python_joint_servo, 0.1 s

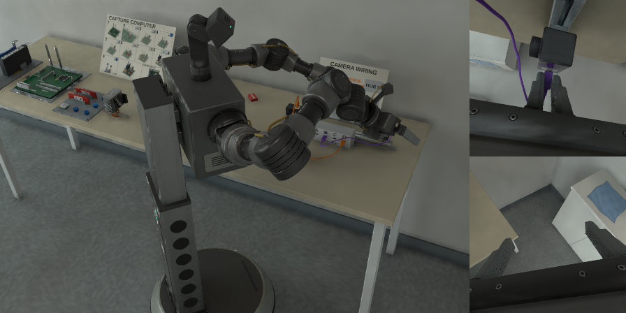R joints 9 120 22 126 -65 5 -61, 462 -475 481, 72 -9 -68, 23 -91 35, 110. L joints 80 13 -109 54 -10 5 91, 782 20 112, 57 -62 -54, 74 68 1, 12. Torso joints 746. Base. Camera -318 -1419 1366, 24 74 -63, 94 -34 -4
right.servo_j([0.152, 2.091, 0.385, 2.201, -1.132, 0.084, -1.072])
right.gripper.move(0.110)
left.servo_j([1.391, 0.219, -1.904, 0.948, -0.166, 0.080, 1.595])
left.gripper.move(0.012)
torso.move(0.746)
base.move(0.000, 0.000, 0.000)

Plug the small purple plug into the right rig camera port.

right.servo_j([0.142, 2.095, 0.387, 2.193, -1.127, 0.084, -1.075])
left.servo_j([1.380, 0.200, -1.911, 0.909, -0.179, 0.099, 1.596])
left.gripper.move(0.000)
